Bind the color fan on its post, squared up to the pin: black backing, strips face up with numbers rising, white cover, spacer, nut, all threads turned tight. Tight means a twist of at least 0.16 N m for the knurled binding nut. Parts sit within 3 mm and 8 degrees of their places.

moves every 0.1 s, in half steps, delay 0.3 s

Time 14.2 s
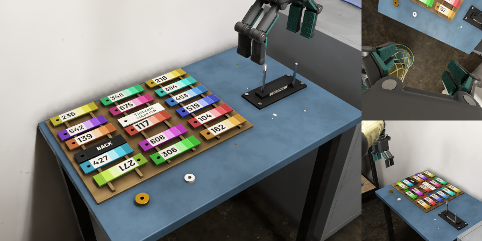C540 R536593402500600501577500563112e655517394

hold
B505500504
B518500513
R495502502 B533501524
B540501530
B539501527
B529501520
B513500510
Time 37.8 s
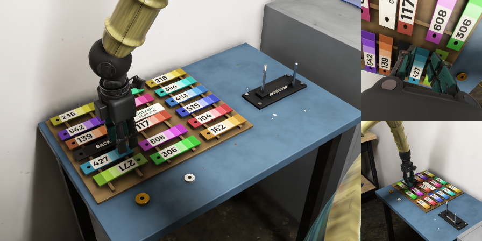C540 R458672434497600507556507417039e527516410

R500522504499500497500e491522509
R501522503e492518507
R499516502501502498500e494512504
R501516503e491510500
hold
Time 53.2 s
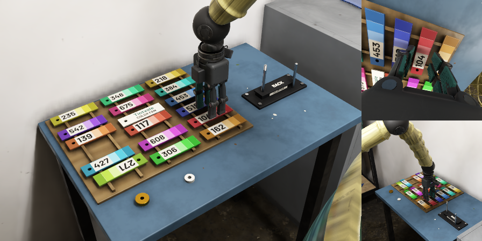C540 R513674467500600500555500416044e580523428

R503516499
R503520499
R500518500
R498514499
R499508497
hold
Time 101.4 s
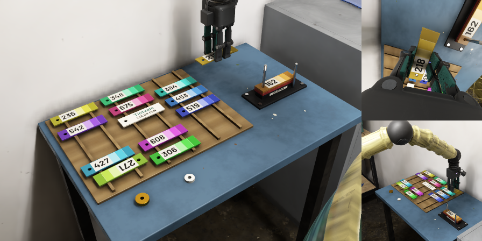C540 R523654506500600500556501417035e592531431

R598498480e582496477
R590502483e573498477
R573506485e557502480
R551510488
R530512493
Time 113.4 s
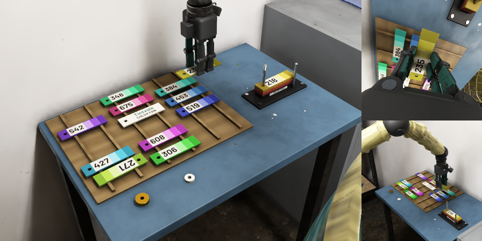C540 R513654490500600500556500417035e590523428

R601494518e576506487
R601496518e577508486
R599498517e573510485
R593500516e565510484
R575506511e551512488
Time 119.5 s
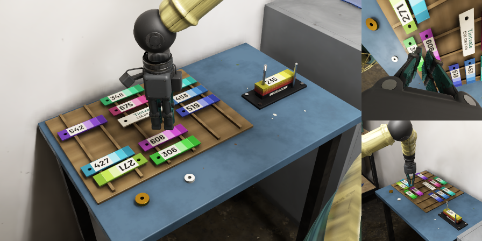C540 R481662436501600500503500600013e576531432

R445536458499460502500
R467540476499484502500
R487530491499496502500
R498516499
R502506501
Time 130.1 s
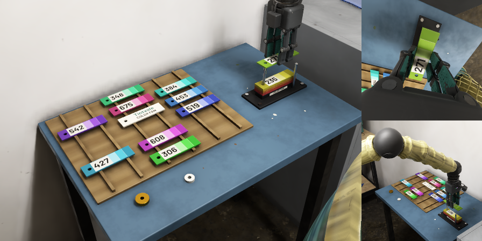C540 R563655498500600500557500418035e627529422

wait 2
R499500497
R500504500
R500508500
R498512499
R499520497
R499530497
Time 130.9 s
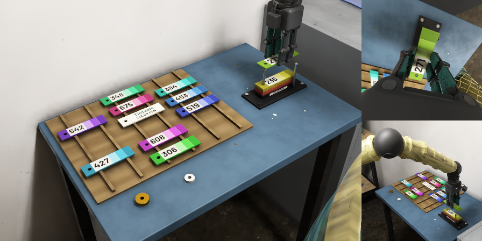C540 R563655498500600500557500418035e627529422

R499542497500502500500e494524512
R499552497500504500500e492530516
R501548498
R499534497502502501500
R499518497500502500500
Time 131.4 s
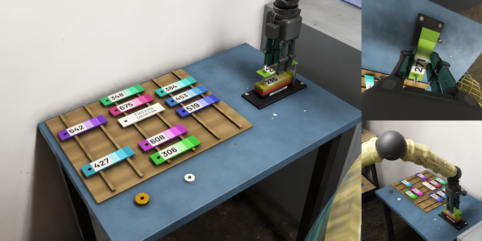C540 R563664498500600500556500417036e625532425

R499506497500502500500
hold
hold
R499500497500500500510
R498500499500500500508
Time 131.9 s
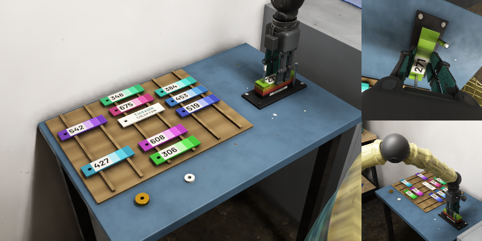C540 R563671498500600500555500416035e623536427

hold
R500498500
hold
R499496497
R499490497
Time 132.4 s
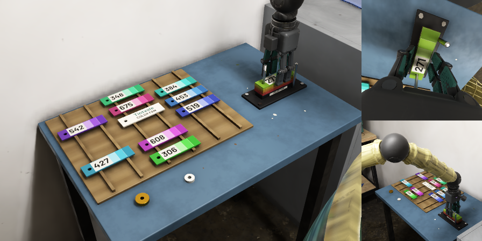C540 R563671498500600500555500416044e622536427

R499472497
R499450497e516480486
R496426495e522470480
R489418490e516462477
R475434478e501460480
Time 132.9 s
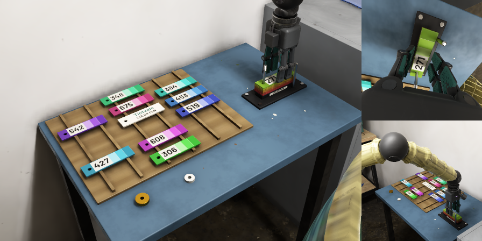C540 R563667498500600500555500416044e623535426

R458458463e486464488
R439484448e471470496
R429504437e458476503
R426514433e450478506
R425516432e445478506
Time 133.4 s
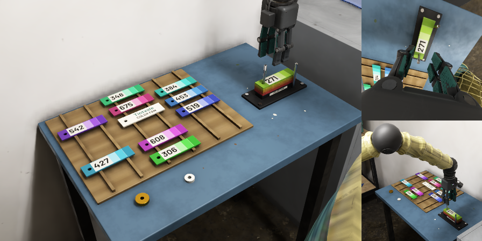C540 R556651492500600500555501416044e625525421

R426516433e443482507
R426516433e441482506
R426516433e435482505
R425514432e431484503
R425514432e429486502
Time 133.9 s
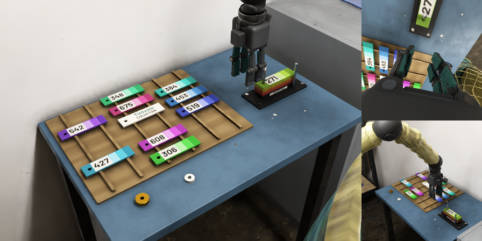C540 R536655474500600500555500416044e611518422

R425514435e428488501
R425516435e424490499
R426516433500500500500e420490497
R426514433e418492494
R425516435e419494492
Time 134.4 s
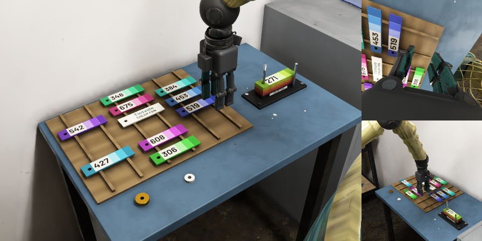C540 R515660456500600500555500416044e590513422

R429524437e416502493
R439532444
R458538463
R479538480
R493526492
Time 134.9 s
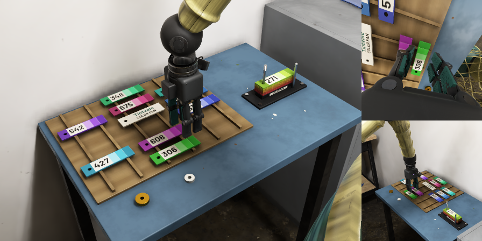C540 R495666438500600501555500416044e566511420

R500514500
hold
R500500500
hold
hold
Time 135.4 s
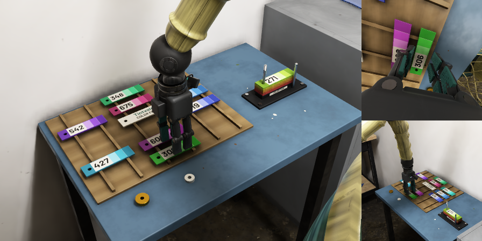C540 R490673434500600500555500416044e554514420

hold
hold
R500500500
R502502501
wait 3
R498508499e502508505
R497518501
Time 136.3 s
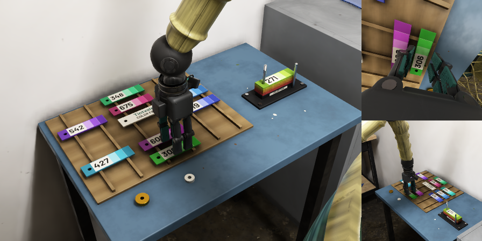C540 R491674434500600500555500416044e554514420

R497522501
R498520499
R498514499
R498508499
hold
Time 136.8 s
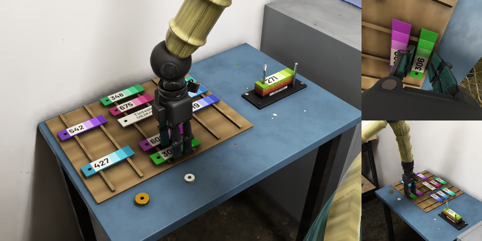C540 R490678434500600500555500416044e553517421

hold
hold
R501500498500500500487
hold
R500500500
hold
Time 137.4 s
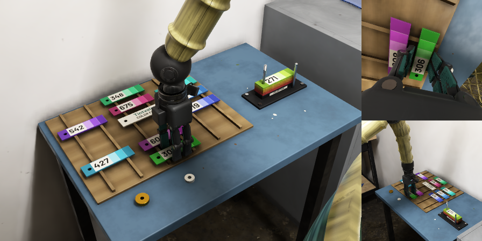C540 R490679434500600500555500416044e551518422

hold
R498498499500500500494
R500490500
R502474501
R510458507e538480497
R522452518e558480501
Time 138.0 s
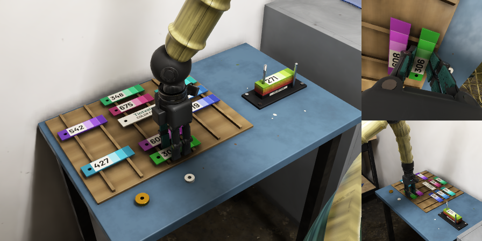C540 R490679434500600500555500416035e551518422

R541456534e573484506
R559462552e584490507
R568466560e590498508
R572468561500498500500e594500505
R573466564e591500502
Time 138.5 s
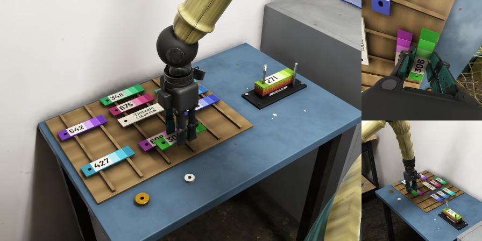C540 R495669439500600500555500416035e563513422

R573466564e588504500
R573466564e582504497
R571466563501498498500e580506494
R573468564e575510494
R573470564e571512493
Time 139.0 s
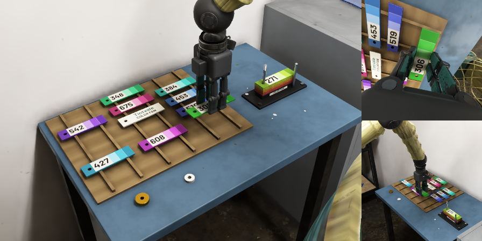C540 R515660456499600500556500417035e590513423

R575476565e566516493
R575484568e559520494
R575492568e553526498
R575496568e547528500
R575500565500498500500e543528500
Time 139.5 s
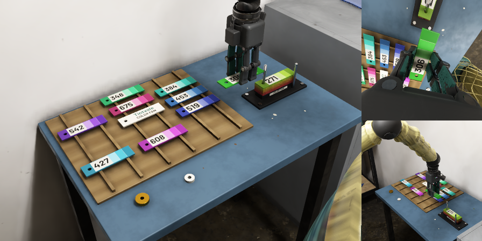C540 R536652475500600500556500417035e612517421

R570500561e536528500
R558506550e526526502
R540512536e513520505
R521512520e504514506
R505510507e500508504
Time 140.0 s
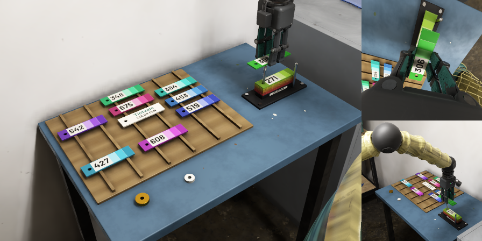C540 R557651493499600499557500418035e626525421

R498504499e499504502
R497500496e500502500
Re502502501
hold
hold
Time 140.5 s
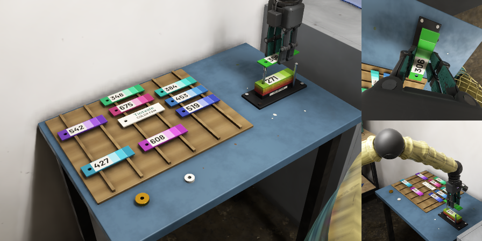C540 R563654499500600499557500418035e627529422

hold
hold
R500504500
R500512500
R502520501
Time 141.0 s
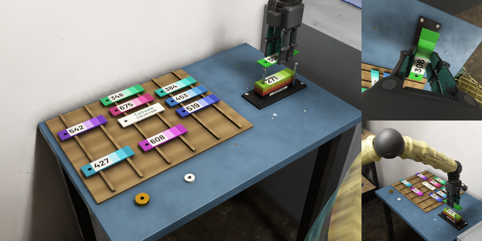C540 R563654498500600500557500418035e627529422

R503526499
R503546499503502499500e489520512
R503566499e479526519
R500558500501502498500e480522517
R501540498501504498500e487516512
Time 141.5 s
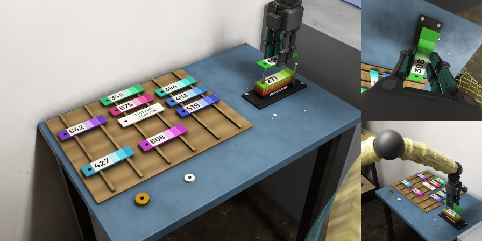C540 R563657498498600499557500418036e628531423

R501520498
R501510498500502500500
hold
R501508498
hold
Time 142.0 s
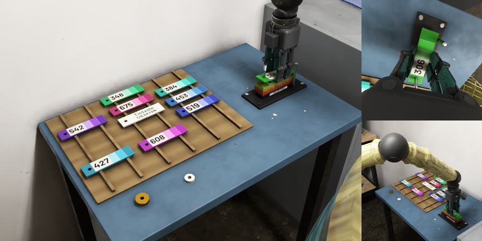C540 R563669498501600501555500417035e623535427

hold
R498500499500500500500
hold
hold
hold
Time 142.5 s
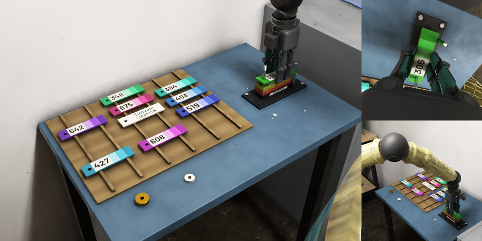C540 R563670498501600501555500417035e622535427

R500498500500500500500
hold
R498500499
hold
R498500499500500500510
R498500499499502502508
R499502497498502504500
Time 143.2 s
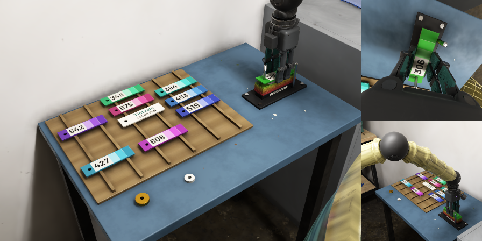C540 R564670498502600501556500417035e622535427

hold
R501498498499500502500
R500482500
R499460497
R495436497e514470482
